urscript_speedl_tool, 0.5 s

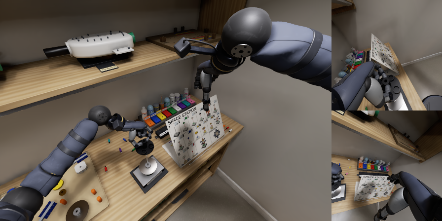R 114 248 362, 0 100 0, -3 0 100, 96, tips 15 -12 123, 21 106 124, 4 106 125, -13 107 122, -28 104 102. L -92 500 359, 28 91 -29, -73 1 -68, 9, tips 17 -30 107, 18 -62 109, 6 -44 64, -10 -43 57, -22 -42 52. Base. Head -2 41. Camera 775, 0 65 76, 100 0 0

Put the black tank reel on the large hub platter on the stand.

speedl(in_tool([0.000, 0.000, 0.000, 0.00, 0.00, 0.00]), a=5) # right
rq_move(0) # right
set_thumb([0.000, 0.000, 0.000]) # right
set_index([0.000, 0.000, 0.000]) # right
set_middle([0.000, 0.000, 0.000]) # right
set_ring([0.000, 0.000, 0.000]) # right
set_little([0.000, 0.000, 0.000]) # right
speedl(in_tool([-0.008, 0.001, 0.019, 0.00, 0.00, 0.00]), a=5) # left
rq_move(255) # left
set_thumb([0.000, 0.000, 0.000]) # left
set_index([0.000, 0.000, 0.000]) # left
set_middle([0.000, 0.000, 0.000]) # left
set_ring([0.000, 0.000, 0.000]) # left
set_little([0.000, 0.000, 0.000]) # left
set_base([0.000, 0.000, 0.000])
set_head([0.00, 0.00])
